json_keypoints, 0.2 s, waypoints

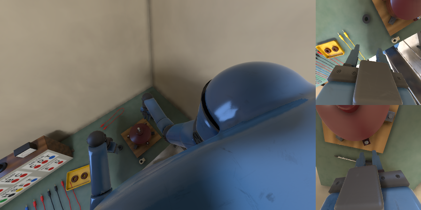R 500 -261 86, -10 17 -98, 92 40 -2, 24. L 397 63 196, 0 1 -100, -72 -70 0, 52. Base. Camera 87 -45 951, 44 -35 -83, -62 -78 0
{"right": {"points": [511.2, -282.0, 203.8, 479.5, -270.1, 86.6, 519.7, -252.8, 85.6]}, "left": {"points": [397.2, 62.6, 316.1, 371.2, 38.1, 196.0, 423.2, 88.5, 196.3]}, "base": [0.0, 0.0, 0.000]}

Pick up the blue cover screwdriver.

{"right": {"points": [505.4, -291.0, 204.7, 460.2, -276.5, 88.8, 531.6, -270.9, 83.9]}, "left": {"points": [396.9, 62.7, 316.2, 371.0, 38.2, 196.1, 422.9, 88.6, 196.4]}, "base": [0.2, -0.2, 0.000]}
